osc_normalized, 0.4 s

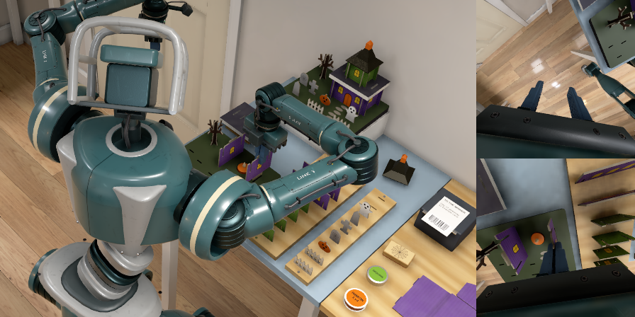R 421 -89 86, -1 0 -100, -15 -99 0, 2. L 470 314 198, 0 -1 -100, -82 -57 1, 48. Base. Camera -681 -666 1320, 61 36 -71, 58 -81 9

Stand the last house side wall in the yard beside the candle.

[0.003, 0.006, -0.021, -0.001, 0.000, 0.010, 1.00, 0.000, 0.000, 0.000, 0.000, 0.000, 0.000, 0.13, 0.000, 0.000, 0.000]
